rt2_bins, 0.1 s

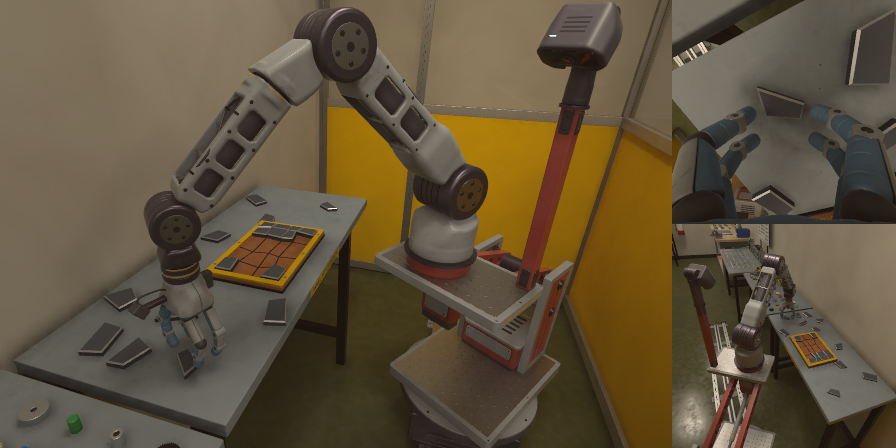R 883 -108 32, 0 0 -100, 20 -98 0, 60, tips 18 -38 146, 18 38 147, -18 38 147, -18 -38 146. Base. Camera 1051 476 546, -59 -68 -43, -76 65 2

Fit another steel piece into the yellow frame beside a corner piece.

0 128 128 125 128 128 128 132 128 128 128 128 128 128 128 128 128 128 128 128 128 128 128
